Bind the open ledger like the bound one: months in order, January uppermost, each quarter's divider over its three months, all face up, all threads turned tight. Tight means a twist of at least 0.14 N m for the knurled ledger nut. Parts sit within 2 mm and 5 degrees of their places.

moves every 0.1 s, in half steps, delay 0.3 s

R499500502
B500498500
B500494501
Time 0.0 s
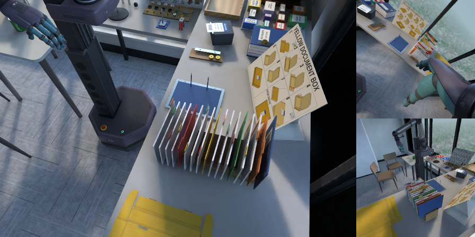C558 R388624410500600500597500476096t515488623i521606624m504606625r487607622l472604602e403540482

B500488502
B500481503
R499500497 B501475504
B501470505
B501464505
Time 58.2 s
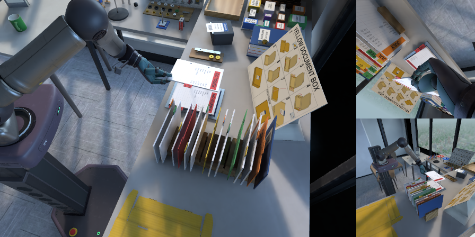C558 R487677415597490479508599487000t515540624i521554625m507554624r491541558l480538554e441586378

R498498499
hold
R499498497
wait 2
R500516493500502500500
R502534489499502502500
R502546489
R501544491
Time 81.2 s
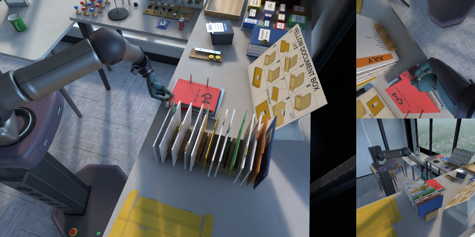C558 R487707413592525470465586462000t516541624i521558626m506552625r490540558l479538554e447610381

Rt499496500i502501499
R491498499i502497500m500501500r500500504l500500501
Rr500499503l500500501
Ri501498500r499500502
Rr499500502l500501501
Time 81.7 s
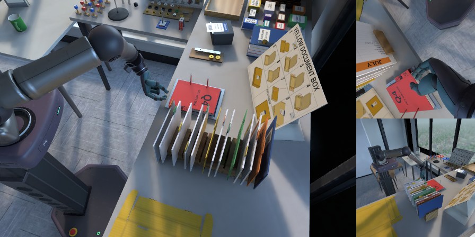C558 R481706415592525470465586462015t515533624i522564625m506561625r491541562l479538557e446609383

R498494499500498500500r500500501l500501502
R505472496499490497500t501506498i500497499m500497499l500501501
R511444493500480496500t500502500i500498500m500498500
R521410485501466491500t501508498i500497499m500497499r500500499
R529386480500456488500t502517494i499492497m500493497r500500497l501501498
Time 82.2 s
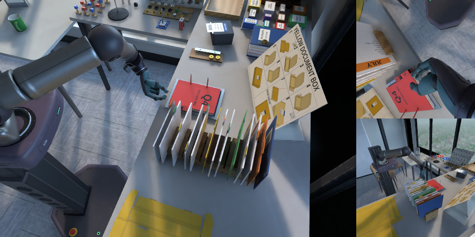C558 R480706416592525470465586462013t515533624i523561625m506561625r490540566l478539559e446609383

R534372472500448486500t500501500i500499500m500499500r499500500l501500500
R538366465497444482500t500504499i499497500m500497499r500500499l500500499
R543364454497442479500t499492503i500504502m500503502r500500501l500500501
R545366446496442476500t499492503i501503501m500503502r500500501l500500501
R548370433495444474500
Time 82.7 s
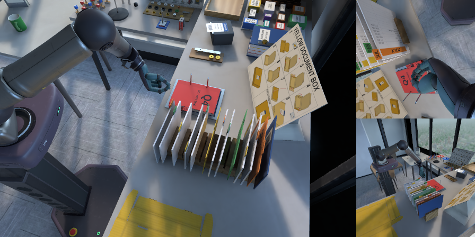C558 R486687414598518496482588455000t516543621i523556624m506556623r490540565l479539558e445591375

R552376424492446471500r500500501
R555382412490448470500
R557390401488452469500
R558402390487454468500
R559412381485458467500
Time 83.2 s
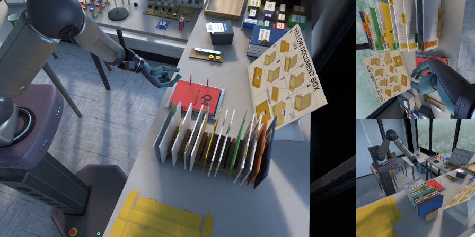C558 R496660403594501534516586452009t515535624i524559625m506559625r490540566l479539559e437566355

R560426373483460466500
R562436366482462465500
R561452359479464466500
R559462355477466465500
R558474353474470465500e490532388
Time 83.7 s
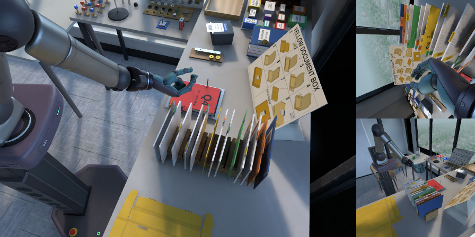C558 R509641382578487561549574454009t515535625i524559625m506559625r490540566l479539559e427554332

R558486350472472466500e496542396
R558496350469474467500e503550408
R556508349464476466500
R554518352461478469500
R553528354458482469500
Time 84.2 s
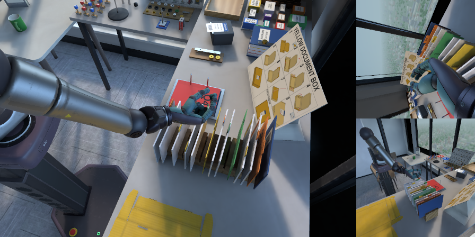C558 R521634353559482579574552456009t515535625i524559625m506559625r490540566l479539559e423558309

R551538357457484471500
R550548362456486473500
R549562371455488477500
R549574382458492481500
R547592402466494486500
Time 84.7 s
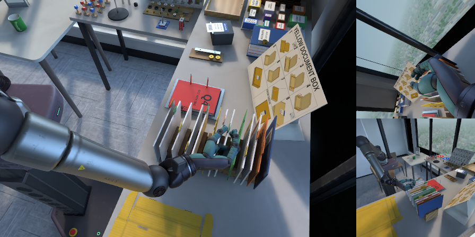C558 R532639324545495589588522457009t515535625i524559625m506559625r490540566l479539559e426570294

R545604424476496490500
R541610457485498493500
R533604485490500496500
R525582506
R516556517
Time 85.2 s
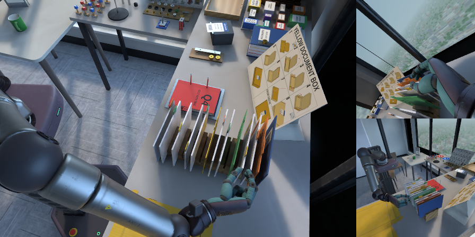C558 R542657302540512591592502460009t515535625i524559625m506559625r490540566l479539559e435590288

R508532514
hold
R500504504
hold
hold
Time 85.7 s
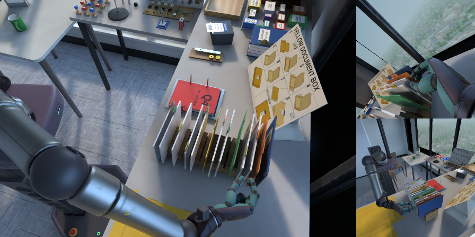C558 R546671303540514591592499460009t515535625i524559625m506559625r490540566l479539559e440605288

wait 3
R496498502
hold
R498498503
hold
hold
R503498511
R505500522
R509500531
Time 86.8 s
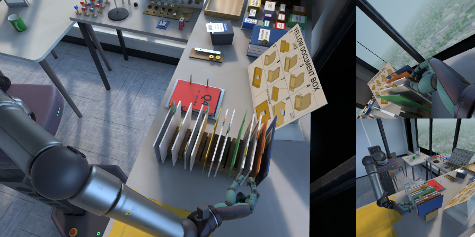C558 R546671304540514590591499459009t515535625i524559625m506559625r490540566l479539559e441606288

R511500535
R509498534501500498500
R508498529
R503498521
hold
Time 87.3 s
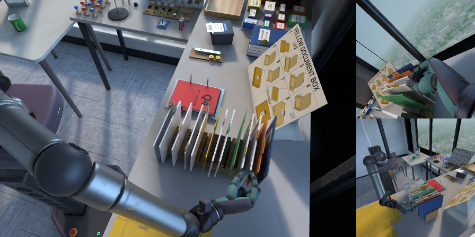C558 R548672308540514590591499460009t515535625i524559625m506559625r490540566l479539559e442606290

hold
Rt500498500
Rt500497500
hold
Rt500502501i500496500m500495500
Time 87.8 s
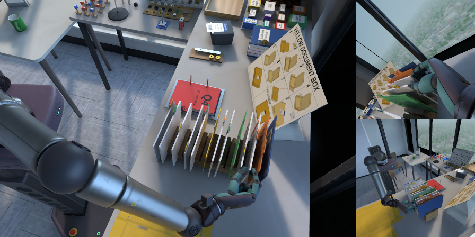C558 R549672311540514591591499460008t515536624i524559625m506559625r490540566l479539559e443606291

hold
Rt500503501i500495500m500495500
Rt501500500i500495500m500499500
Rt500503499i499499500m500498499
Rt502517493i498494497m499491495r500500499l500500499
Rt504531485i496487493m499485491r500500497l501500497
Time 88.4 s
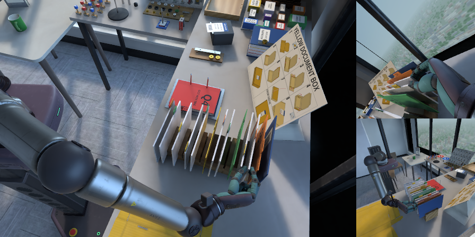C558 R549672311540514591591499460003t515537625i524555626m506556626r490540566l479539559e443606291

Rt506539478i496482490m498480488
Rt505537479i496482491r500500497l501501497
Rr500500497
Rr500500497l500500498
R499498502i494484492r500500497l500500498
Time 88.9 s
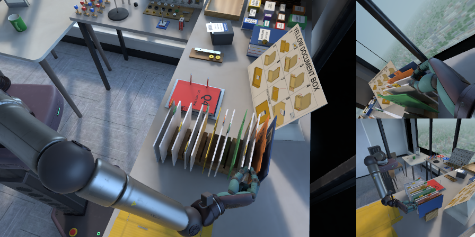C558 R549672311540514591591499460000t515540624i522554625m508554625r490540563l479539557e443606291

R499498502500500500500
Rr500501497l500501498
hold
Rl502498501
hold
hold
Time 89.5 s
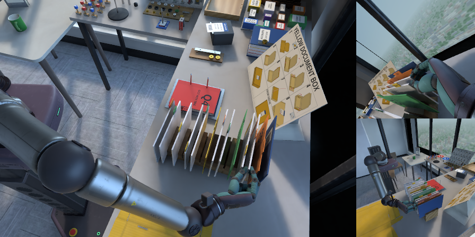C558 R550672311540514591591499460000t515540624i527553624m507554625r490541558l479541553e443606291

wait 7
R494492494
R493484489
R490464482
R491444480
R492416486
R494396491e476428501
R496376495e472416506
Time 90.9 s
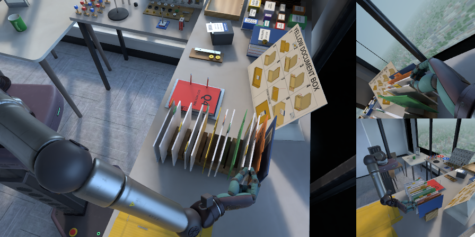C558 R549669310540514591591500459000t515540624i527553624m507554625r490541557l480538554e442604291

R497366498e469412512
R497360501503500499500e468412520
R497362505506500501500e467418522
R497370508513502506500
R495380511521504508500
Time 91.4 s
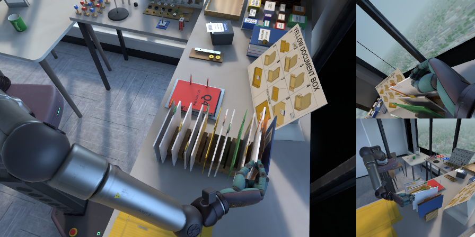C558 R548647308540514590591499459000t514540624i527553624m507554625r490541557l480538554e437589291

R492400521530508512500
R487418532538510514500
R482438545543512517500
R475454555544514520500
R469472565544514520500
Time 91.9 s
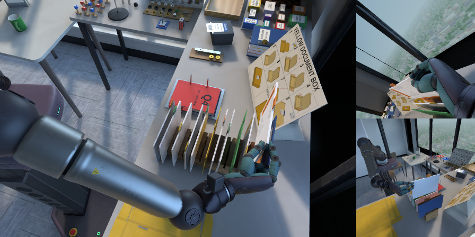C558 R548623310543505590590509457000t514540624i527553624m507554625r490541557l480538554e431573296

R463484571543514522500
R460496576543514522500
R458504580542514524500
R456512583542516524500
R455516585540516523500
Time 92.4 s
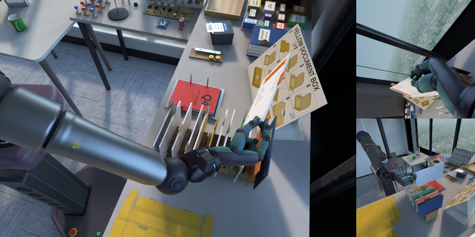C558 R543615321552485584582535455000t514540624i527552624m507554625r490541557l480538554e424563301

R451520587540516523500
R451524587539516524500
R449530591538518526500
R449534591538520526500
R447538594538520526500
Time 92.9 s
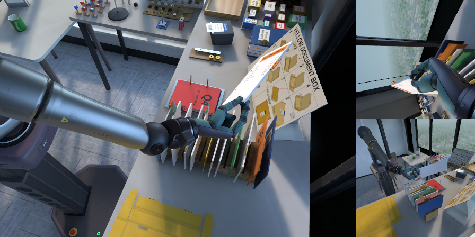C558 R536617336563473573572557459000t514540624i527552624m507554625r490541557l480538554e420556307

R443540596537522528500
R440544597535522527500l499499501
R438548600534524528500
R436556604533526527500e514494584
R436558606530528528500e518500589
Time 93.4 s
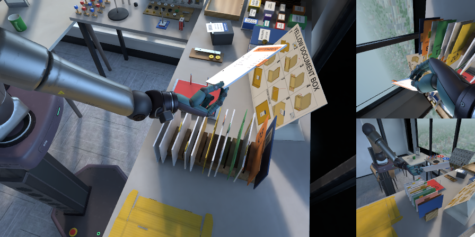C558 R526624356578468553552580470000t513539624i526551624m507554625r490541557l480538554e419551317

R434564607528530527500
R431568608526532526500
R431572608523532524500
R430576605520534522500
R431580603516534519500
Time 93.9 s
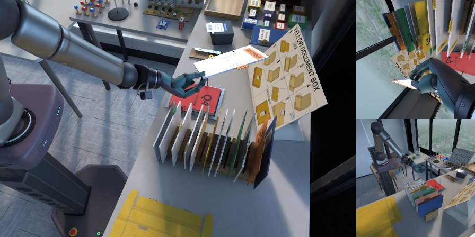C558 R515636377592475531531593481000t513539624i526551624m507554625r490541557l478537554e422550333

R429584600514536516500
R429588595510536514500
R430592591508536510500
R432598583504536505500
R436600573501536503500
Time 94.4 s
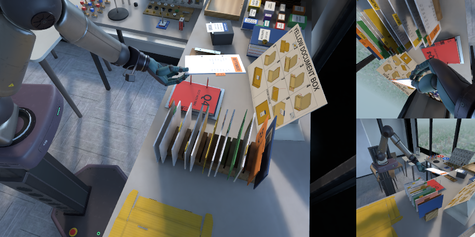C558 R502653397599486506515598488000t513539624i526551624m507554625r490541557l478537554e431558351

R443592559500530500500
R453578542500524500500
R469550523
R482526510
hold
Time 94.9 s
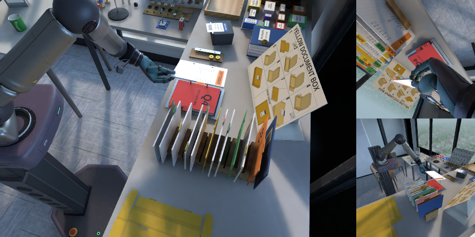C558 R490672412598490483508599487000t513539624i526551624m507554625r490541557l478537554e439578374

hold
hold
hold
hold
R499498497499500497500
R499498494
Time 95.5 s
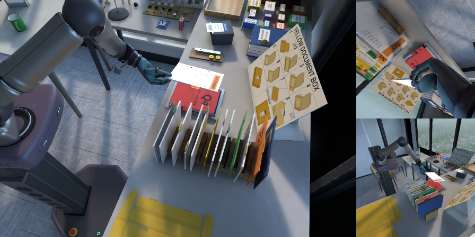C558 R487677414597490478507599487000t513539624i526551624m507554625r490541557l478537554e440585380

hold
hold
hold
hold
R498508496508498498500
R500520493517498499500
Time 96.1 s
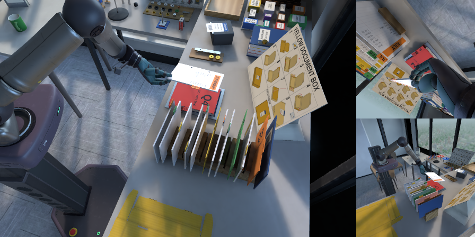C558 R487677414597489478508599487000t513539624i526551624m507554625r490541557l478537554e440585380

R501530491523496498500
R502536489523496498500
R500534493517496499500
R499530494
R497520498
hold
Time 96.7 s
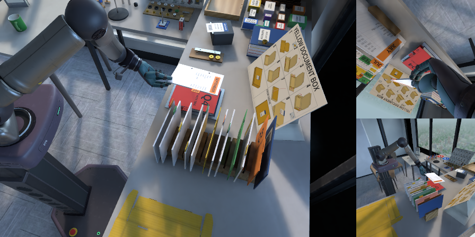C558 R487682413597491479509600497000t513539624i526551624m507554625r490541557l478537554e441586378

hold
hold
hold
R498502496501498498500
R498506496502498497500
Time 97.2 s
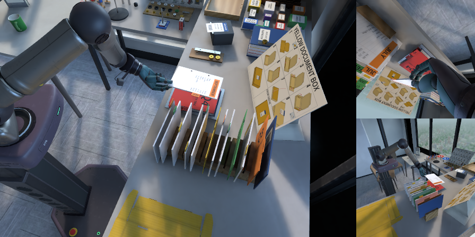C558 R487686413598492479508600501000t513539624i526551624m507554625r490541557l478537554e442589378

R498510496
R499512497
R499514497
R498516499
R497518498
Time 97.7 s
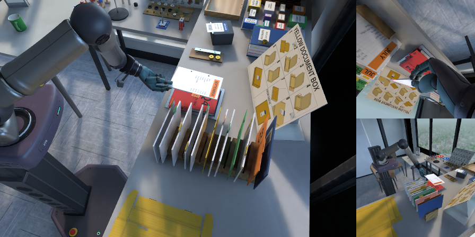C558 R487687413598491480509600502000t513539624i526551624m507554625r490541557l478537554e443590378

R497520498
R497528498
R498536499
R498546499e502538520
R499552497500498500500
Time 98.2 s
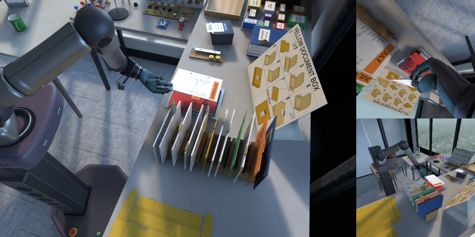C558 R487691413598491480509600502000t513539624i526551624m507554625r490541557l478537554e443593379

R498548496496500507500
R497540498493500515500
R497526498489502526500
R497518498483502534500
R497512498482502541500
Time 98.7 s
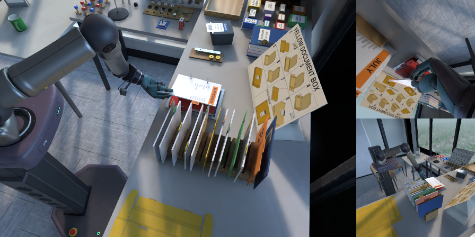C558 R487701413598493481508600501000t513539624i526551624m507554625r490541557l478537554e444600382

R497510498481502542500
R496508500483500539500
R497508498485500535500
R497504498490500524500
R497502498
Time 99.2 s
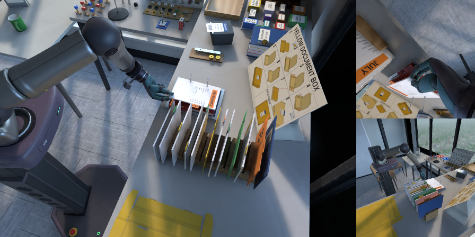C558 R487705413597512479486599491000t514539624i527552624m507553625r490541557l478537554e446600379

Ri492482491
Rt504537479
hold
hold
Rt502520492i497490496m499490495
